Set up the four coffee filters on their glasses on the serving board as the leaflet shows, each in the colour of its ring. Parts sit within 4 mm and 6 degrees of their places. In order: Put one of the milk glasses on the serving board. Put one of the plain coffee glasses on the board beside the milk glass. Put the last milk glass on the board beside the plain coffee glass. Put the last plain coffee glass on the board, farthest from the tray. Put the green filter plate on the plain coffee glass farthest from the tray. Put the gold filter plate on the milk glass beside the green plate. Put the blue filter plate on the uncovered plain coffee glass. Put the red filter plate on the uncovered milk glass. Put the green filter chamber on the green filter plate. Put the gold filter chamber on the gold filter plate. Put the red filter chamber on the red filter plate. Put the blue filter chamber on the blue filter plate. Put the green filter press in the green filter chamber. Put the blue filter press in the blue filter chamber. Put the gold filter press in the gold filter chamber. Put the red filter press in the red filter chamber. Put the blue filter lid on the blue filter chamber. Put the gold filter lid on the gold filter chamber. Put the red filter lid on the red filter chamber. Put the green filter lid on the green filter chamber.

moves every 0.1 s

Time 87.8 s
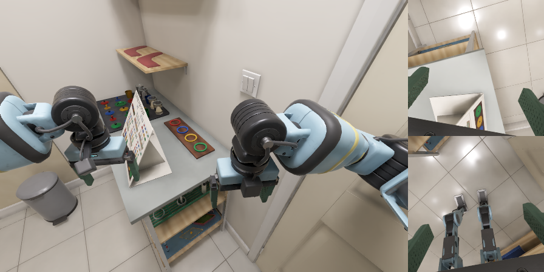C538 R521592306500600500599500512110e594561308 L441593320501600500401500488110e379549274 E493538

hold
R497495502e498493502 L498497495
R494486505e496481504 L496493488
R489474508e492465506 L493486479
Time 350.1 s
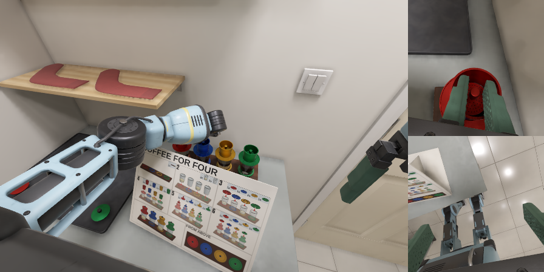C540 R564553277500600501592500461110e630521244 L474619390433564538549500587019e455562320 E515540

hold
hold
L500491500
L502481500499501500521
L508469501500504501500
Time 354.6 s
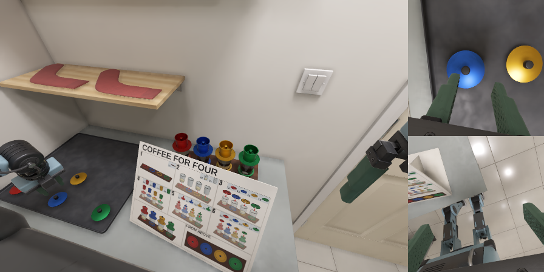C540 R564553277500600501592500461110e631521244 L361638336475596515552500585040e358549261 E515540

L485519493500494500500
L493510496
hold
hold
hold
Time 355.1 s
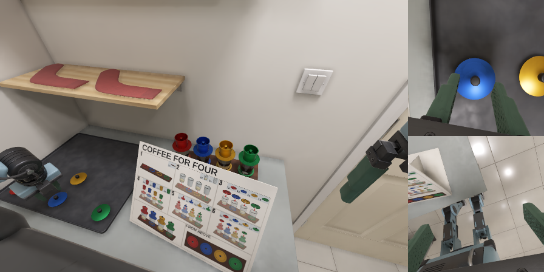C540 R564553277500600501592500461110e630521244 L358641334474596514549500587040e358549261 E515540

L499507501
L499515502
L500517501
L500513501
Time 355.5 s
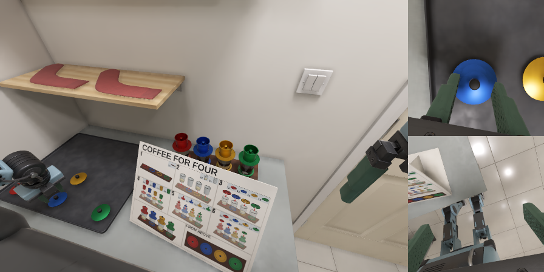C540 R564553277500600501592500461110e630521244 L358646335475596514549500587040e358550264 E515540

L500507500
hold
hold
L500500500500500500460
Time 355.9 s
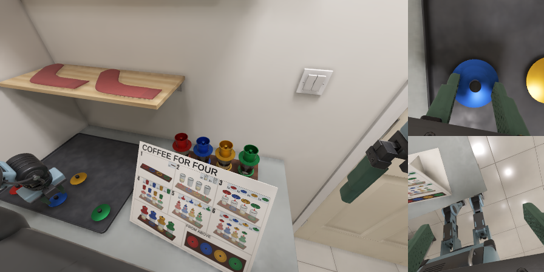C540 R564553277500600501592500461110e630521244 L358648335475596514549500587040e359551265 E515540

hold
hold
hold
hold
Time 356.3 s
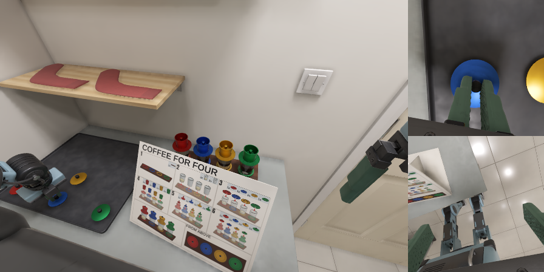C540 R564553277500600501592500461110e630521244 L358648335475596514549500587012e359551265 E515540

hold
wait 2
L501493500
L504485501
L516479504500502500500
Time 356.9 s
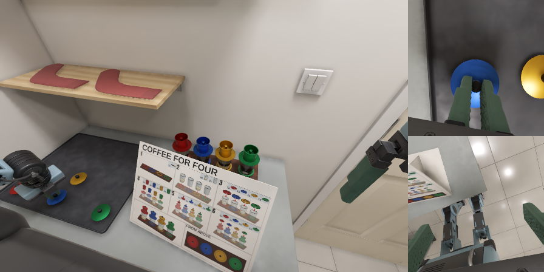C540 R564553277500600501592500461110e631521244 L359645335475596514549500587012e358550264 E515540

L528477507500503500500
L537474509500504500500
L542473510500504500500
L543471509500504500500
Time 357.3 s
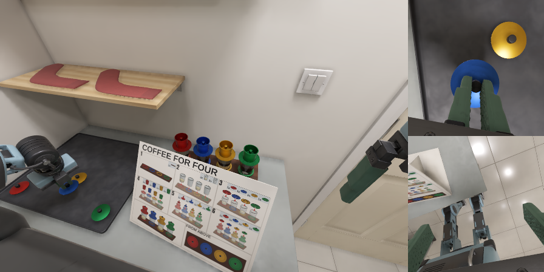C540 R564553277500600501592500461110e630521244 L376632339475596516555500584012e359549265 E515540

L542470508499505500500
L541469507499506500500
L541469506500506500500
L540467504500507500500
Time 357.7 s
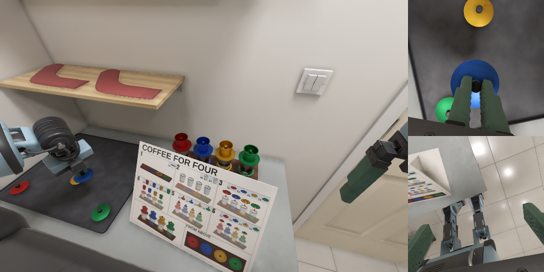C540 R564553277500600501592500461110e630521244 L392620342477596518561500579012e361549271 E515540

L539465502500507500500
L538465501500507499500
L538465501499507500500e510492521
L538464500499507500500e512491522
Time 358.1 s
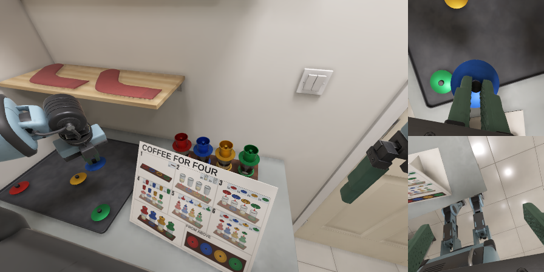C540 R564553277500600501592500461110e630521244 L410604342479596520569500572012e364547279 E515540

L538463500500507500500e513492522
L538465499500507500500
L538466500500507500500
L540466501500507500500
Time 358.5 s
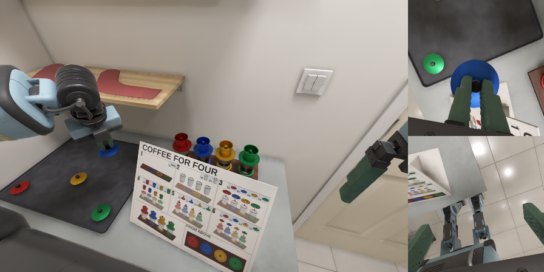C540 R564553277500600501592500461110e631521244 L427588342481595523577500564012e371544289 E515540

L543470502499506500500
L546477504499505499500e531486531
L549485507500504499500e535487531
L550492511e540491531
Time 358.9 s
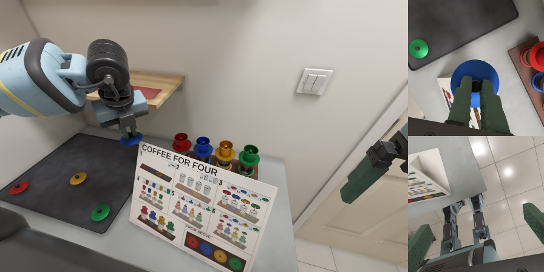C540 R564553277500600501592500461110e630521244 L450577344483596523582500557012e385538303 E515540

L550498514500499500500e543488528
L548504518500497500500e544486524
L546509522501494500500
L543514525501491500500
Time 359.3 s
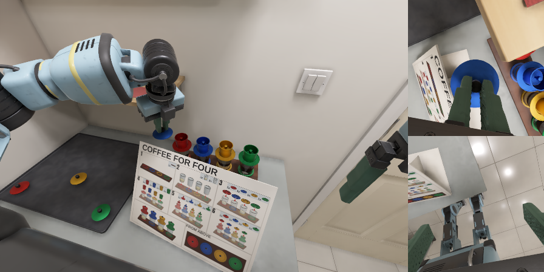C540 R564553277500600501592500461110e630521244 L471579353481596522578501563012e405534315 E515540

L539519526501490499500
L536525526500489499500
L535529525500487500500
L533532524501486500500
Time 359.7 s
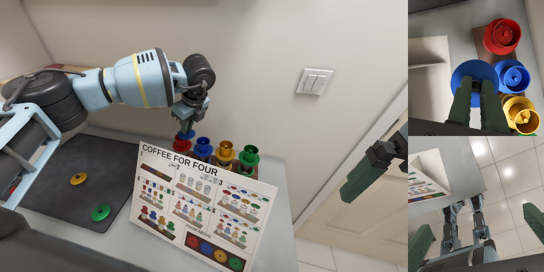C540 R564553277500600501592500461110e631521244 L485589363478596518567501575012e426538322 E515540

L531535523501487500500
L528536522501488500500
L525535521501490500500
L519528517501494499500
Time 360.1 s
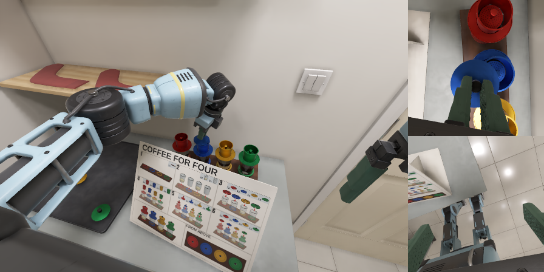C540 R564553277500600501592500461110e630521244 L499605373474596514551501586012e447546322 E515540

L512520512501497499500
L505511506501498500500
hold
L499500500500500500500
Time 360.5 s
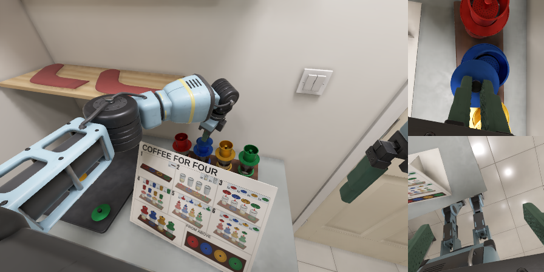C540 R564553277500600501592500461110e630521244 L502609376474596515549500587012e454550321 E515540

hold
L499501502
L498501508
L496502513
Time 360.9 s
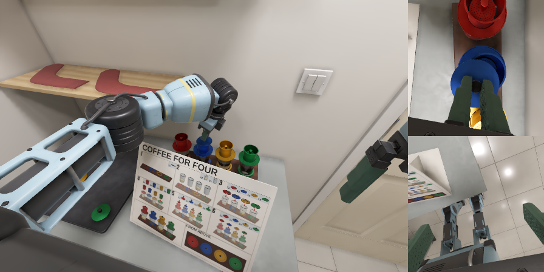C540 R564553277500600501592500461110e631521244 L501609378474596514549500587012e455550321 E515540

L495504515
L496506513
L498508507
L500508502
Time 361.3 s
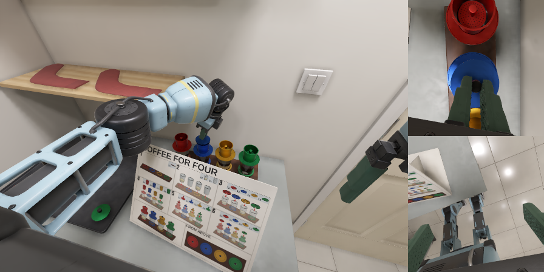C540 R564553277500600501592500461110e630521244 L499613382474596514549500587012e459551320 E515540

L500508501
L500507500
hold
hold
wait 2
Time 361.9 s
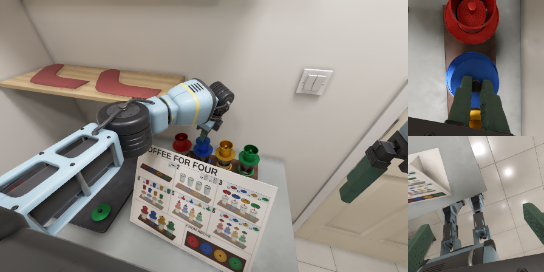C540 R564553277500600501592500461110e631521244 L500614383474595515549500587012e460553320 E515540

L499501500499500500516
hold
hold
hold
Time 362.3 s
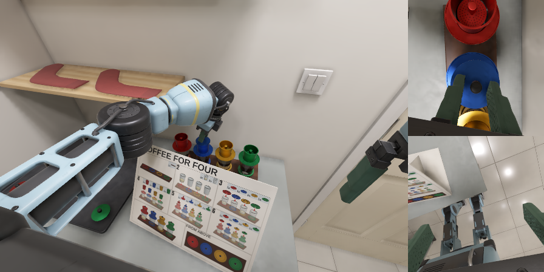C540 R564553277500600501592500461110e630521244 L499614382474596514549501587028e460553320 E515540

hold
hold
hold
L500490500
L500479500500502500512
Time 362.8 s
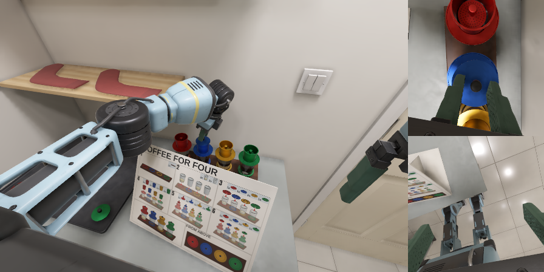C540 R564553277500600501592500461110e630521244 L499611382474596514549501587028e459552320 E515540

L499466499501506500500
L497457497501510500500
L493451495501512501500
L489449493500513502500
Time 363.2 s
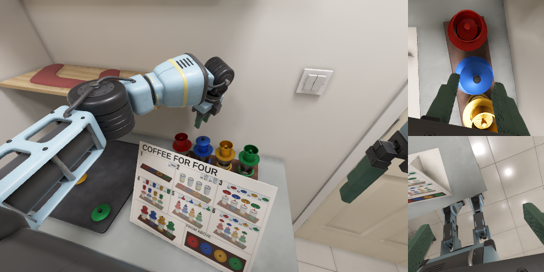C540 R564553277500600501592500461110e631521244 L497592381476595520562500578040e451542322 E515540

L486449491501514502500
L483450489502514502500
L480452487502514502500
L477454486502514502500
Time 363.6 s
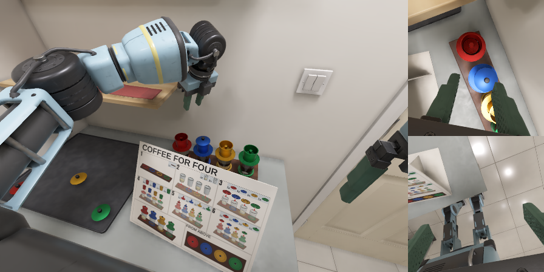C540 R564553277500600501592500461110e630521244 L490572377478594527576500565040e437530321 E515540

L473457485501514502500
L469461484501514501500e460479490
L463469484501514501500e454479485
L457477483500513501500e449484481
